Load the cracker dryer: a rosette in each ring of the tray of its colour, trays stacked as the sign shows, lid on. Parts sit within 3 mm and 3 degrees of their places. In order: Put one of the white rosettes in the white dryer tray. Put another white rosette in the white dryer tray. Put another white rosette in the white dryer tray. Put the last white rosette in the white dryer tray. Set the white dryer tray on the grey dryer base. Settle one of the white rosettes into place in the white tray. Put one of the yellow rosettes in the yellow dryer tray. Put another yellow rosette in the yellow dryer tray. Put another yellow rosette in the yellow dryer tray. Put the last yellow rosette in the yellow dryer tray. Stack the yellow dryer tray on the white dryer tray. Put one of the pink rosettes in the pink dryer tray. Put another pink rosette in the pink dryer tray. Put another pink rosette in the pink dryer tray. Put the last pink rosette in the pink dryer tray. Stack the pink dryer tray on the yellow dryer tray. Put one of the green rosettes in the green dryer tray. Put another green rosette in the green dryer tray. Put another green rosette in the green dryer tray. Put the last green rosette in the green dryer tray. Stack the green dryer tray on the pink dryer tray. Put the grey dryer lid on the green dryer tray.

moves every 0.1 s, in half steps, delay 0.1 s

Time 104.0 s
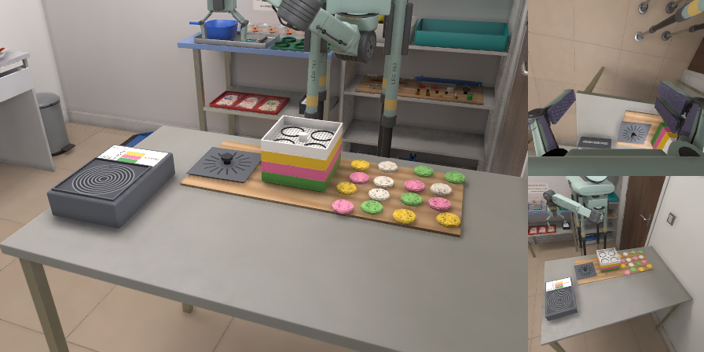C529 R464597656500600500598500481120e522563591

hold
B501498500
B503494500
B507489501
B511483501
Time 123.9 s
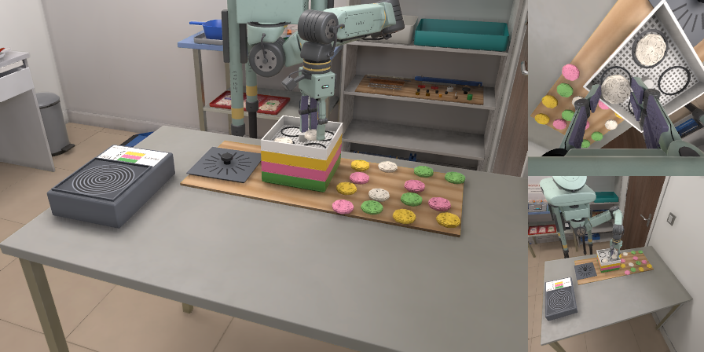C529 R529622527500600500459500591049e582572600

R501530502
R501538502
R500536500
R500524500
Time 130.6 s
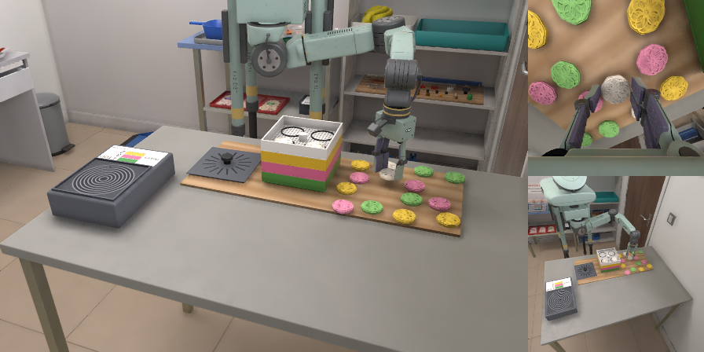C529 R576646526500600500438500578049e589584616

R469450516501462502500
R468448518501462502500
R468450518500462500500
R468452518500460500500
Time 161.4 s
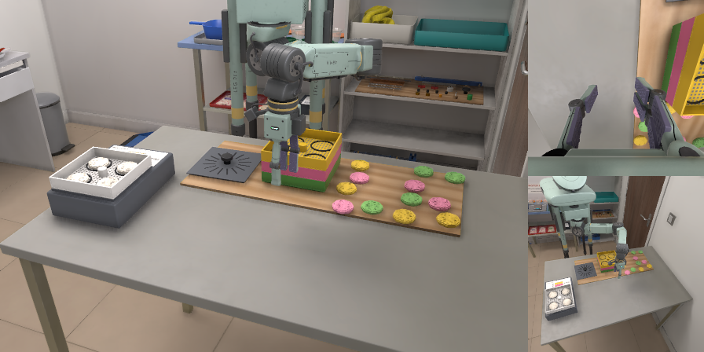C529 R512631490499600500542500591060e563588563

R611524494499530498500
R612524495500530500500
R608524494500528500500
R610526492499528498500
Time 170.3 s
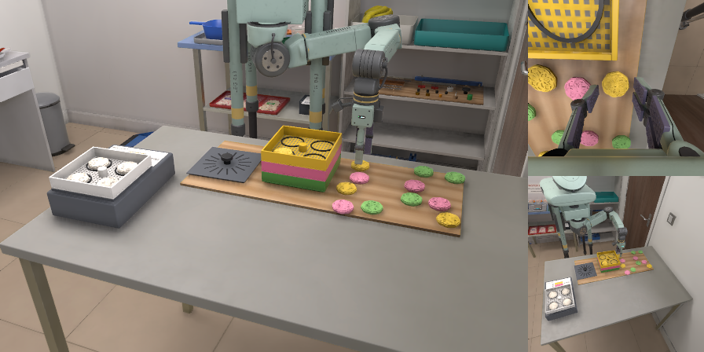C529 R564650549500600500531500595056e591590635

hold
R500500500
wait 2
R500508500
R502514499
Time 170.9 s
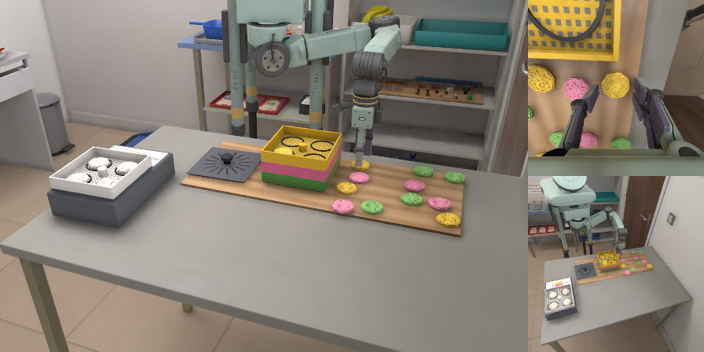C529 R563651549500600500531500595056e591590635

R500518497
R499516498
R500512500
R501508502
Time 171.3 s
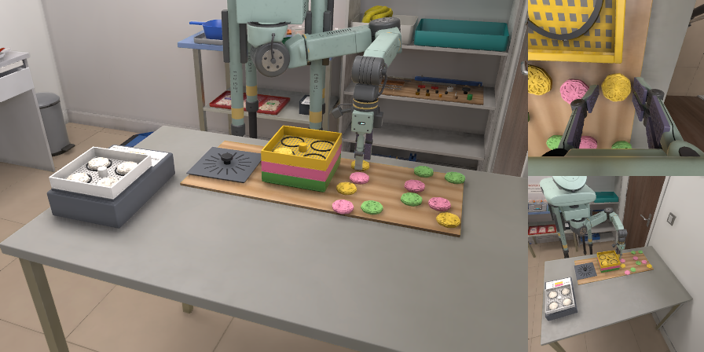C529 R563654549500600500531500595056e591591635

hold
hold
R500500500500500500492
hold
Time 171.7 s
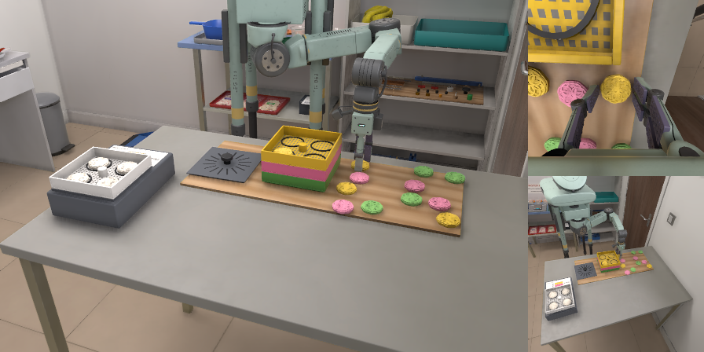C529 R564655549500600500531500595056e591592635

hold
hold
R500496500
R500486500
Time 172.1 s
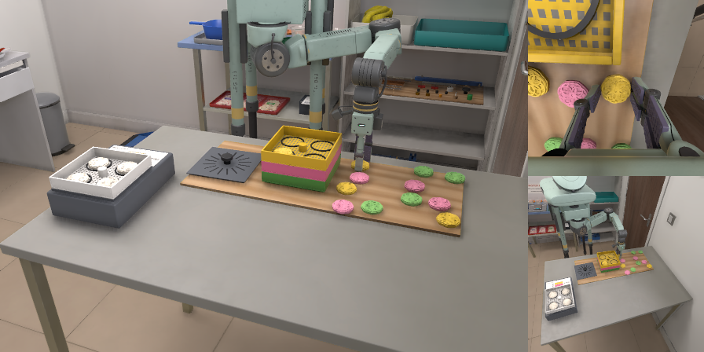C529 R564655549500600500531500595049e591592635

R500470500500498500500
R497448500500490500500
R495426497500480500500
R488408492500472500500
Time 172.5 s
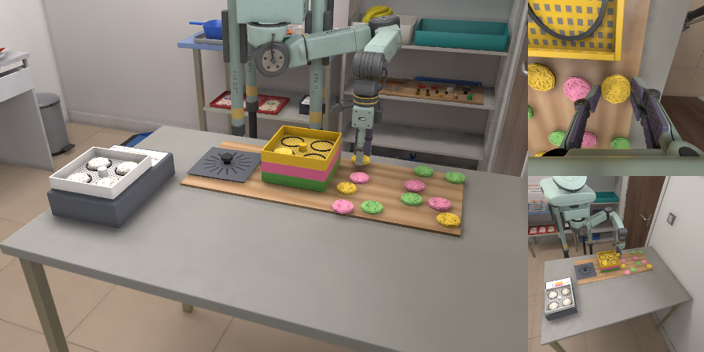C529 R563647549500600500527500596049e590586635

R478402484500468500500
R458408473500466500500
R438424461501466502500
R420446450501466502500
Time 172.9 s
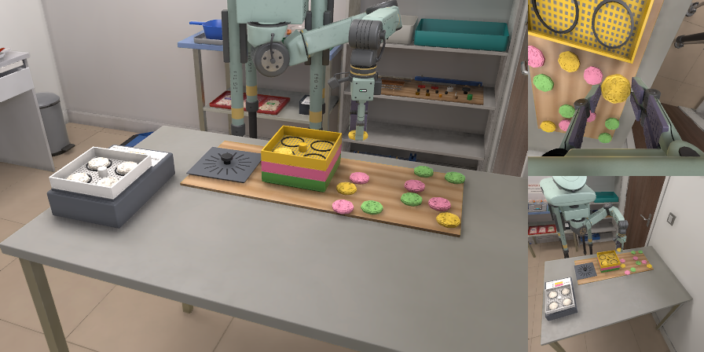C529 R557627545500600500503500600049e587574627

R412472444500468500500e484468414
R409492441500466500500e486490404
R413508446500466500500e482498409
R431524457498468501500e490520424
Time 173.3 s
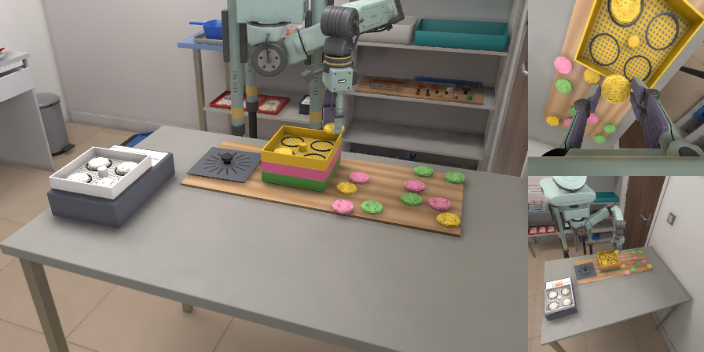C529 R538622533500600501478499598049e583569608

R454534471498472501500e497530447
R477534486498478501500e501524473
R493524495500488500500
R500512500500494500500
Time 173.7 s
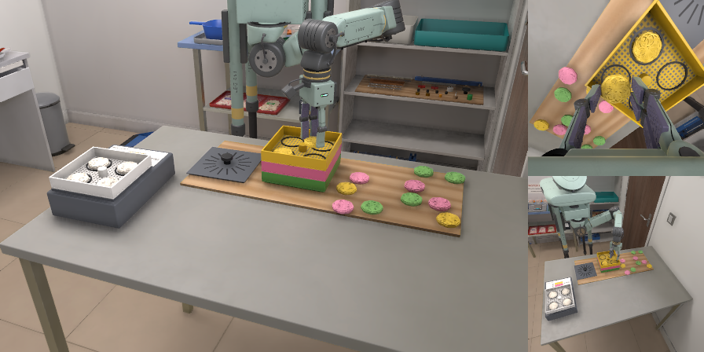C529 R529628528500600500461500592049e582573600

R503506500
hold
hold
R500500500
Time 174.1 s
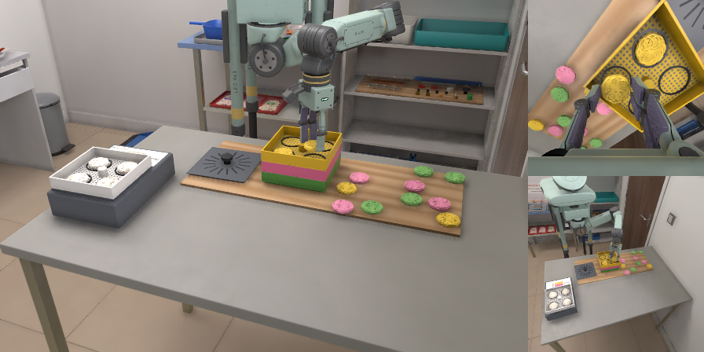C529 R530629527500600500459500591049e583574600

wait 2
R500506503
R501512504
R501520502
R500526500
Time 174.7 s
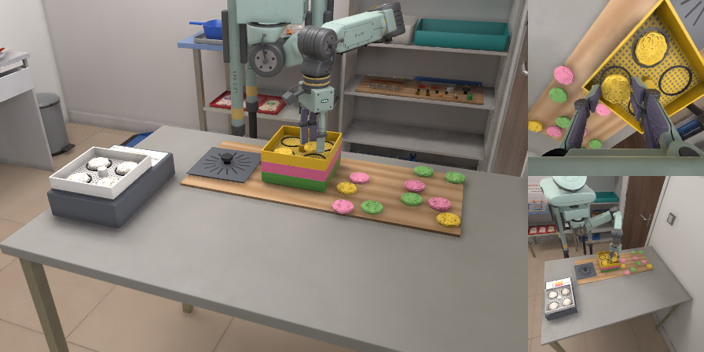C529 R530631528500600500459500591049e583574600

R500532500
R500530500
R500520500
R500510500500500500507
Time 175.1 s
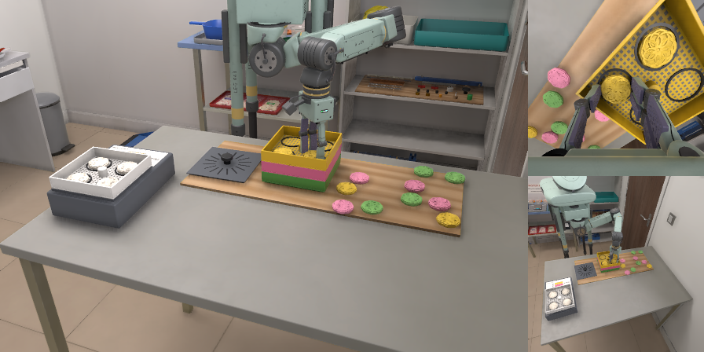C529 R530637528500600501459500591049e584577600

R500504500
hold
hold
R500498500
R500486500
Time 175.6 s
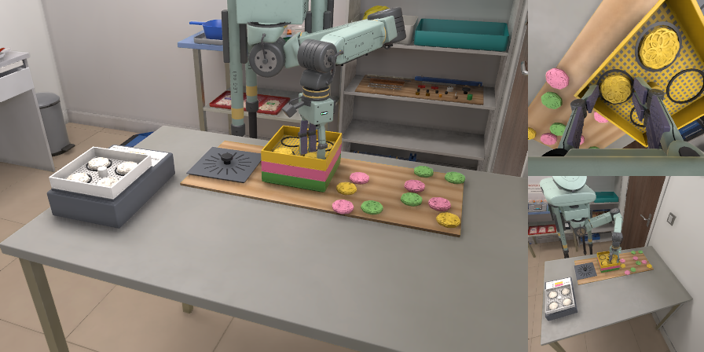C529 R530638528500600501459500591056e584577600

R500470500
R504448499
R512432492500500500504
R539432474500496500500
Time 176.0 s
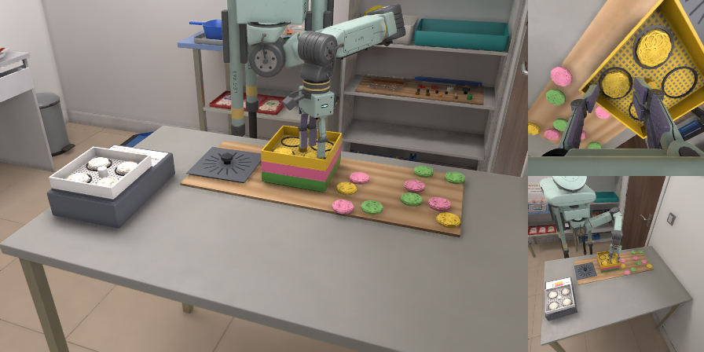C529 R530630528500600500459500591056e583573601

R567446458500490500500
R586474447500486500500
R594500440500484500500
R595520439500482500500
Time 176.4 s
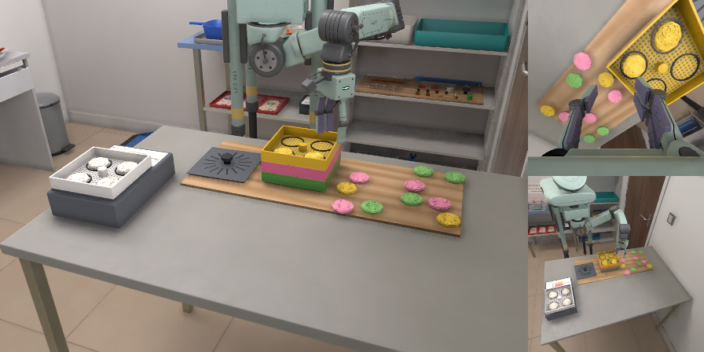C529 R545621518500600500452500588060e582573599

R596532440499482498500
R595538442499482498500
R592542441499482498500
R592546441499482498500
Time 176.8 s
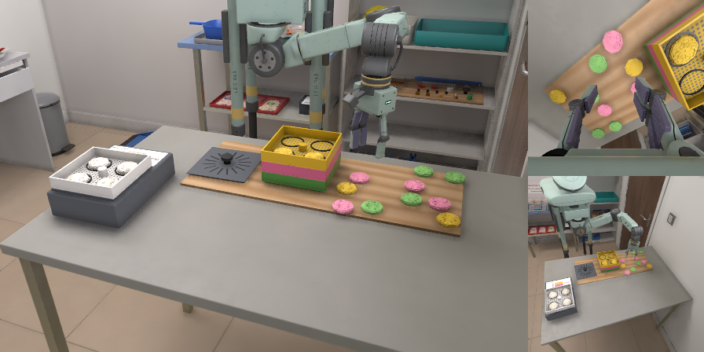C529 R562626508499600501443499582060e582577595

R591548443497482497496
R591550443499482496500
R588550443500484497500
R588550443499484498500
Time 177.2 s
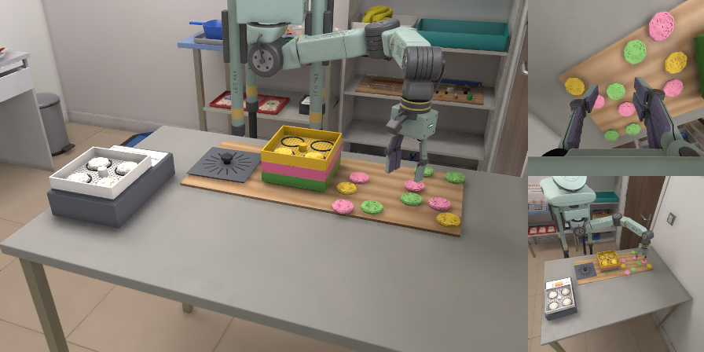C529 R584637494499600501431499572056e577585581

R583548446497482497500
R570546455497482497500
R554542464497484497504
R530534479499490496500
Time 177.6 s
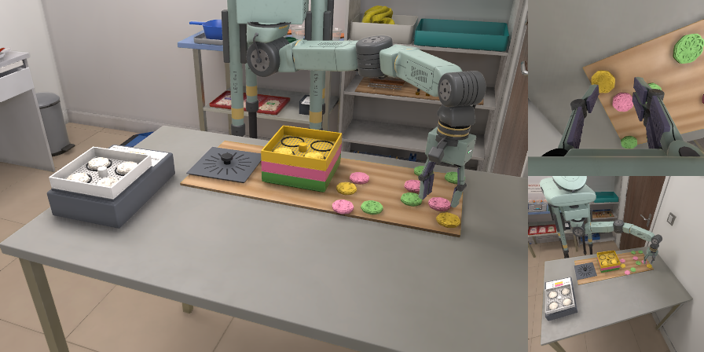C529 R600646484499600500423499563056e568593567

R513526491500494497500
R503514497
R499506498
R499502498
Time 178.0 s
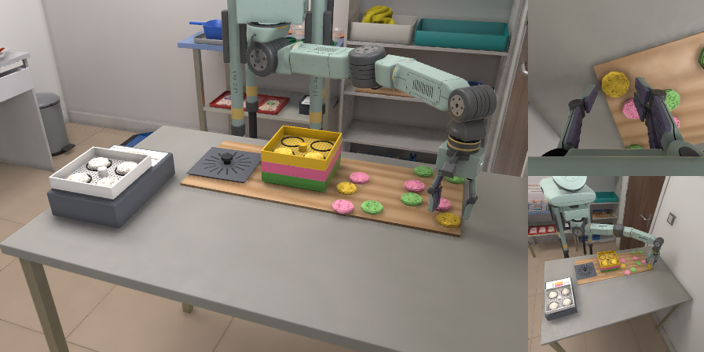C529 R603651482499600500420499560060e566595564

hold
hold
hold
R500508500
R502514499
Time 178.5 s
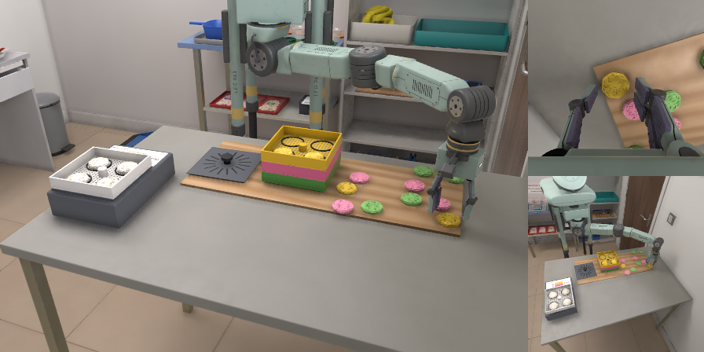C529 R603651482500600500420500560060e566595564

R502518499
R500518500
R500514500
hold
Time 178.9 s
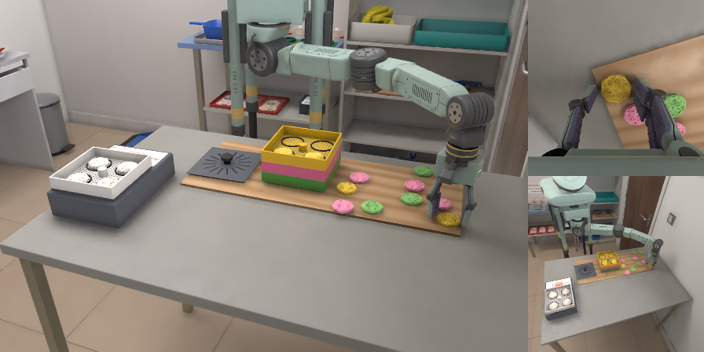C529 R603655482500600500420500560060e566596564

R500502500
hold
R500500500500500500487
hold
R500500500
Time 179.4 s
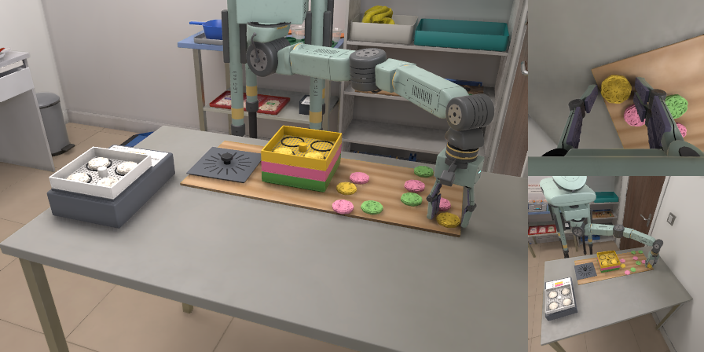C529 R603655482500600500420500560055e566597564

hold
hold
hold
R500494500
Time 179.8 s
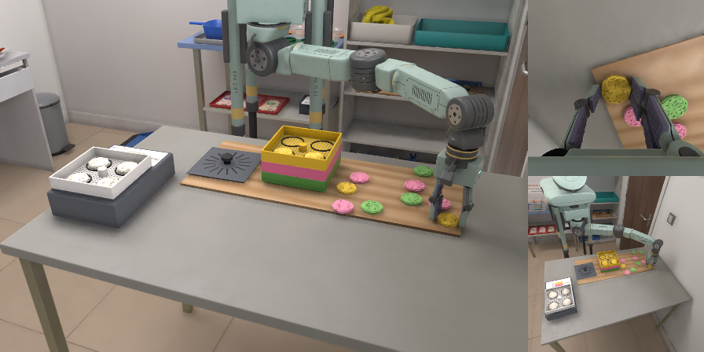C529 R603655482500600500420500560049e566597564

R500482500
R488468510500494500500
R468458530500486500500
R453456549500476500500
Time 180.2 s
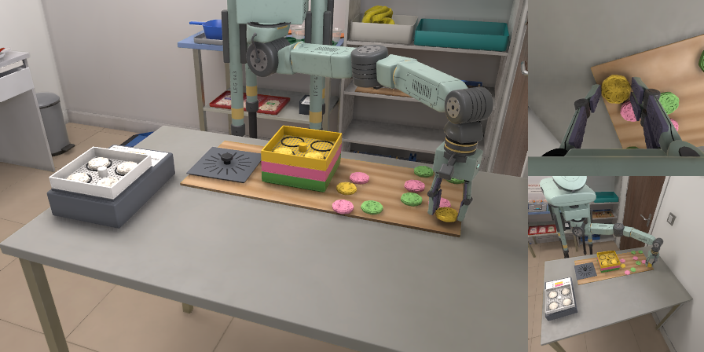C529 R601651483500600500418500558049e568595566

R437456565500470500500
R428458573500468500500
R427458574500468503500
R427460574500466503500
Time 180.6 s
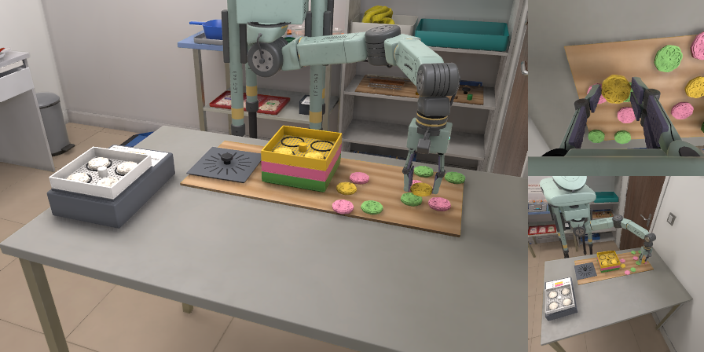C529 R586640499501600499407501537049e582584589

R424460574501466502500
R425460573501468502500
R425460573503468503500
R425464575503466503500
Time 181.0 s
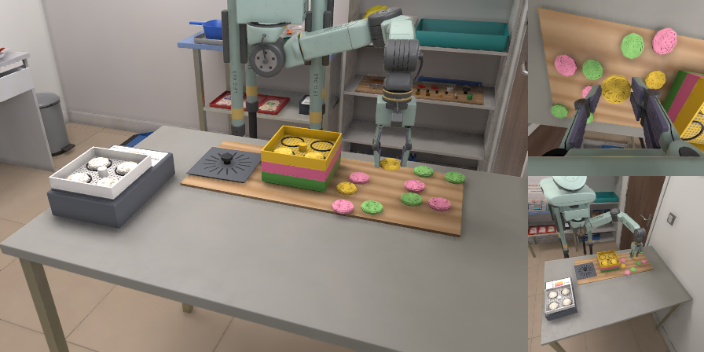C529 R570632514501600499401501514049e584576604

R424466577501466502500
R424472577501466502500e508490552
R422478575500466503500e508498546
R421486577501466504500e504494544
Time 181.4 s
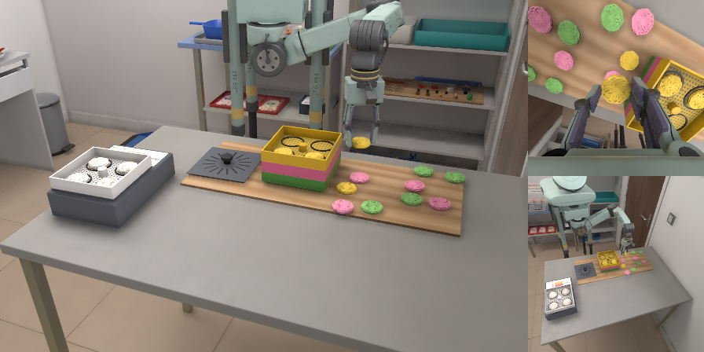C529 R556627529501600499400501492049e585572613

R424492577503468503500e506508534
R428502570501468502500e507512526
R444510554501470502500
R462516538501476502500
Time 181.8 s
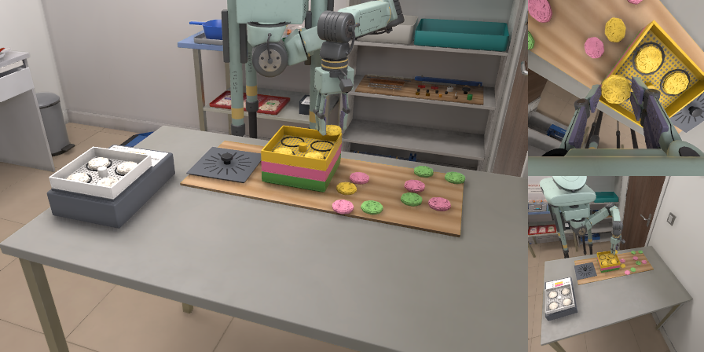C529 R541626544501600499405501469049e586572621

R480518520501482502500
R495516504501490502500
hold
R499502498
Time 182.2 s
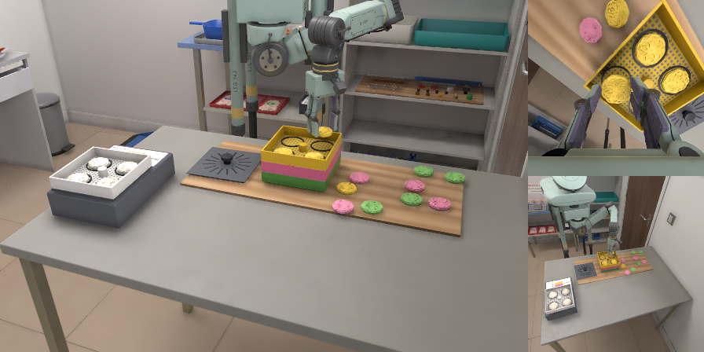C529 R537629547500600500409500458049e586571623

hold
R500502500
hold
hold
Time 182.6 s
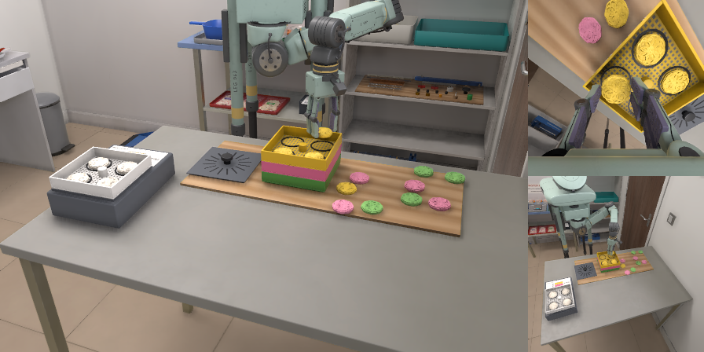C529 R537629547500600500409500459049e586571623

hold
R500514500
R500528500
R500538500
R500536500
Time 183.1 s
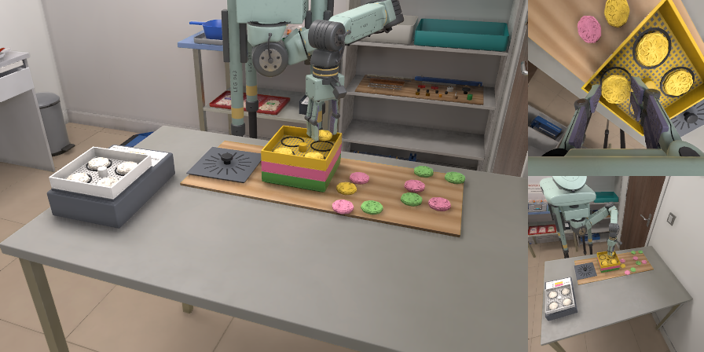C529 R537632548500600500409500459049e587573623

R500526500
R500512500500500500507
R500504500
hold
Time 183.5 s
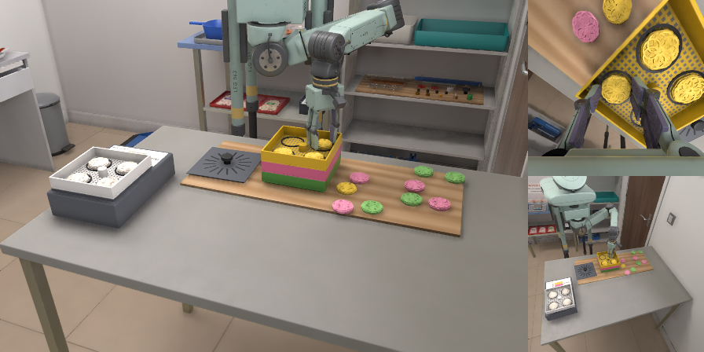C529 R537638547500600500409500459050e587575622

hold
R500498500
R500490500
R500476500
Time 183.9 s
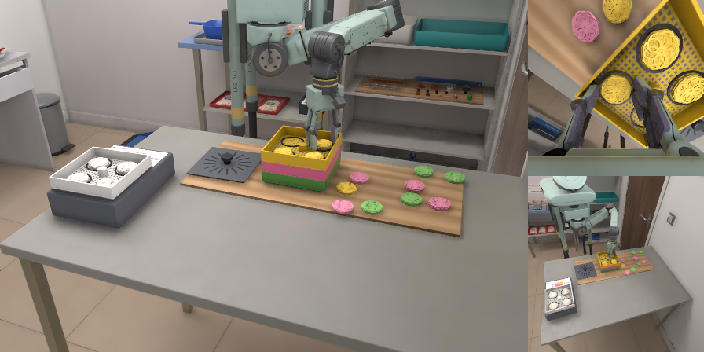C529 R537638547500600500409500459056e587575622

R502458499
R502444496500498500500
R507440486500488500500
R512444474500478500500e494490481
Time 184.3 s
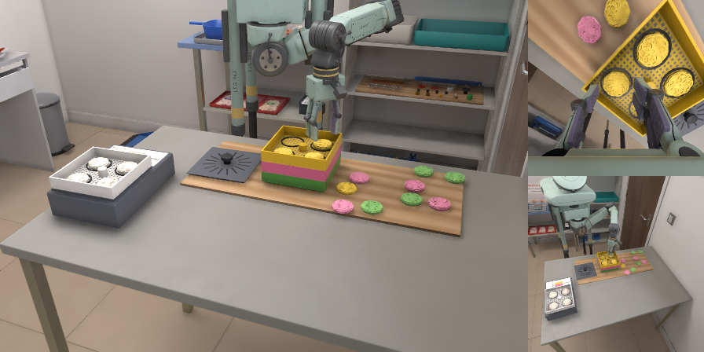C529 R537628547500600500410500457056e585570623

R517458459500470500500e501510465
R524476448500466500500e497506457
R527492440500464500500e492492460
R529504438500462500500
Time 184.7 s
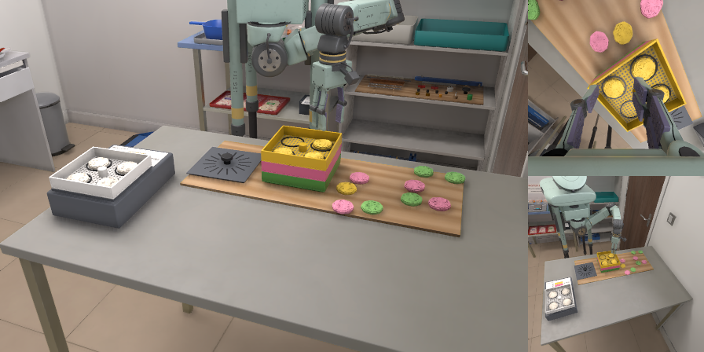C529 R541621539500600500419500441056e585571617

R527514440500462500500
R525524444499462498500
R523536451499462498500e503530461
R517548459499464498500e510548465
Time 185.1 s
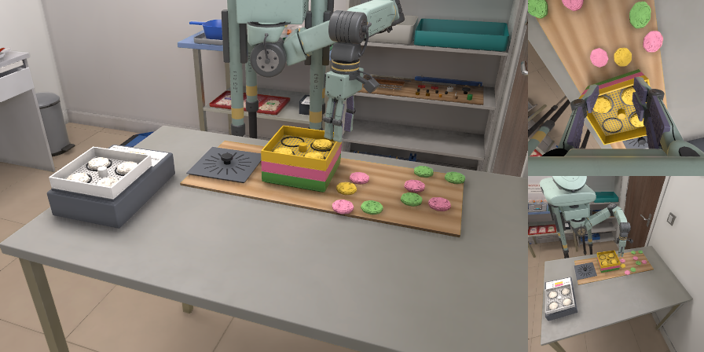C529 R547624525500600501442500418056e584571606

R514558470499464498500
R509564479499462498500
R504564489498464501500
R503566492498464501500
